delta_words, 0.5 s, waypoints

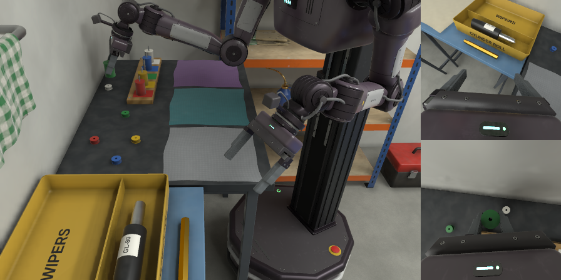R -344 518 1139, -42 90 -10, -24 0 97, 35. L 79 489 572, -63 71 -32, -45 0 89, 110. Base. Camera 1422, 1 58 81, 100 -1 0

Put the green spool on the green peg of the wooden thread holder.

R right 46 up 32 away 49 cw 4 close 3 L right 0 B500500500
